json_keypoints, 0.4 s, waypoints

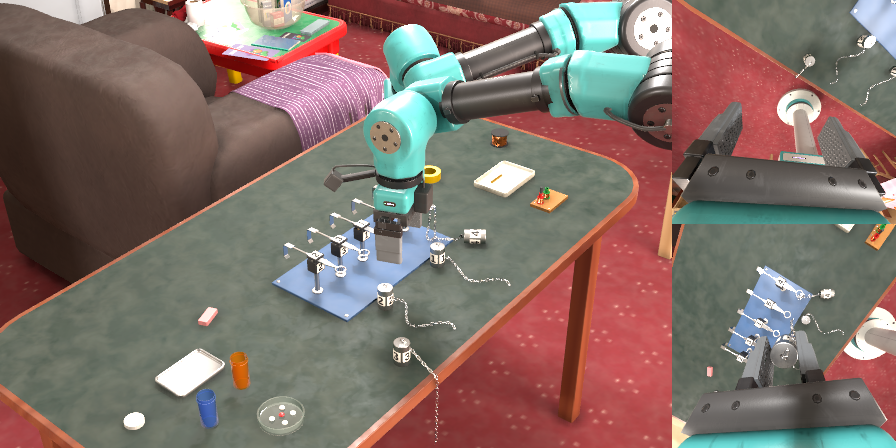R 768 -46 326, 14 -40 -91, -94 -33 0, 29. L 676 315 323, 0 0 -100, 0 -100 0, 94. Camera 305 1493 1140, 32 -78 -54, -94 -35 -4
{"right": {"points": [751.1, 1.9, 435.0, 791.6, -37.8, 326.4, 744.9, -54.2, 326.3]}, "left": {"points": [675.8, 315.4, 442.8, 676.0, 258.4, 322.8, 676.0, 372.4, 322.8]}}

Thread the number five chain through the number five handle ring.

{"right": {"points": [773.0, -19.5, 445.6, 811.7, -60.3, 337.2, 769.7, -75.1, 337.0]}, "left": {"points": [676.0, 315.4, 442.7, 676.2, 258.4, 322.7, 676.1, 372.4, 322.7]}}
